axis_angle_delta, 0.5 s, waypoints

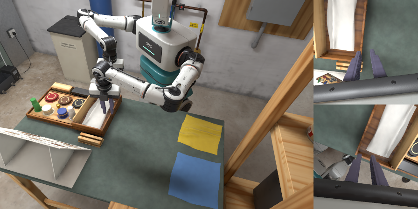R 366 -32 140, 1 2 -100, 79 -61 0, 25. L 481 118 140, -1 -4 -100, -80 61 -1, 25. Base. Camera 742 747 898, -47 -50 -73, -78 62 7

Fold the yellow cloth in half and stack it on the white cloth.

right position: -0.5 0.6 0.3; rotation: 0.06 0.16 0.99 1.9
left position: -1.1 0.9 0.3; rotation: 0.08 0.23 0.97 2.1
base: 0.0 0.0 0.0
